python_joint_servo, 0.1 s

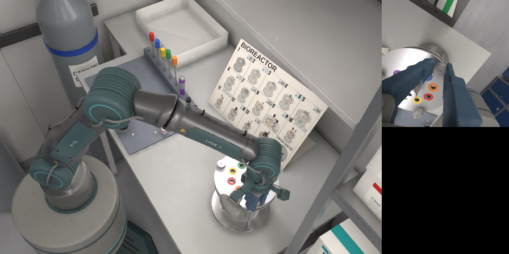R joints 67 28 88 0 63 -145, 255 -540 206, 0 0 -100, -98 21 0, 24. Torso joints 174. Base. Camera -247 -668 1223, 50 34 -80, 56 -83 0
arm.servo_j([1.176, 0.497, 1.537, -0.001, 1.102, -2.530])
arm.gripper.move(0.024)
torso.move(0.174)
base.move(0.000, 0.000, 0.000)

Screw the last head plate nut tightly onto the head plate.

arm.servo_j([1.166, 0.489, 1.548, -0.005, 1.102, -1.992])
arm.gripper.move(0.014)
